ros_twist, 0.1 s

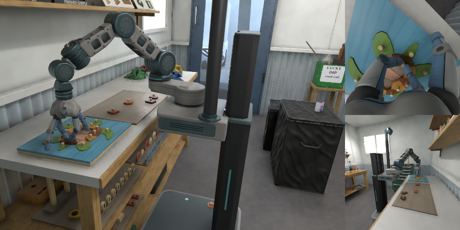R 457 349 852, 1 0 -100, 99 -16 1, 6, tips 0 -12 156, 97 0 156, 0 13 156, -97 0 156. Base. Camera -183 1101 1309, 26 -89 -36, -96 -29 3

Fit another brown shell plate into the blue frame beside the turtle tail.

twist: {linear: {x: 0.000, y: 0.001, z: -0.026}, angular: {x: 0.00, y: 0.00, z: 0.00}}
gripper: {position: 0.000}
thumb: {thumb_x: 0.000, thumb_y: 0.000, thumb_z: 0.000}
index: {index_x: 0.000, index_y: 0.000, index_z: 0.000}
middle: {middle_x: 0.000, middle_y: 0.000, middle_z: 0.000}
ring: {ring_x: 0.000, ring_y: 0.000, ring_z: 0.000}
cmd_vel: {linear: {x: 0.000, y: 0.000}, angular: {z: 0.00}}
